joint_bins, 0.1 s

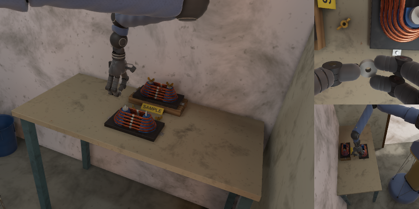R joints 83 67 -104 107 -71 -9 -31, 644 -493 109, 1 0 -100, -94 35 -1, 14, tips 0 -20 158, 15 19 160, -15 15 160. Torso joints 845. Base. Camera -435 -689 702, 86 0 -51, 5 -99 9

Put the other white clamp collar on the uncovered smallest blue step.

128 137 129 130 127 129 121 0 128 128 128 128 128 128 128 128 128 128 128 128 128
